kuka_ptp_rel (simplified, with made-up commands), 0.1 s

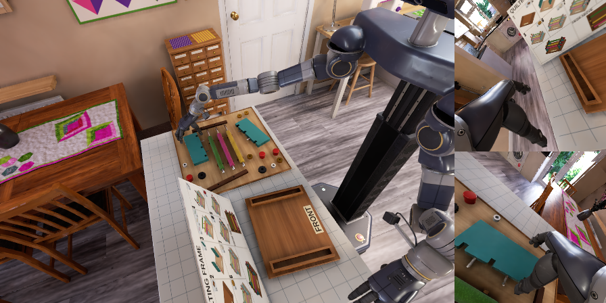R joints 37 67 -51 30 58 -52 -21, 699 -420 912, 0 0 -100, 100 5 0, 93, tips 15 -7 124, 23 100 125, 6 100 125, -10 40 66, -22 39 60. L joints 83 27 -42 117 35 -98 -12, 383 418 991, 0 0 -100, -99 -17 0, 96, tips 15 12 123, 23 -106 124, 6 -106 125, -10 -40 66, -22 -39 60. Torso joints 629. Base. Camera 710 421 1715, -14 -64 -76, -94 33 -10

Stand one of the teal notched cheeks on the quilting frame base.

R: PTP_REL {A1 -0.56, A2 -0.31, A3 0.02, A4 -1.24, A5 0.41, A6 1.02, A7 -0.78}
R: GRIP(92.5)
